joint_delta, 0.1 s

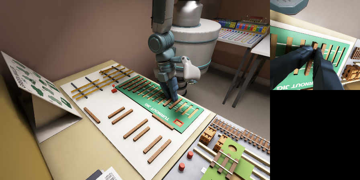R joints -27 52 130 107 22 -89, 334 255 707, -10 34 -93, -13 93 36, 8. Torso joints 172. Base. Camera 744 575 1126, -43 -67 -60, -83 56 -2

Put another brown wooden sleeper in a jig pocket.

R501499500500500501500 B500500500
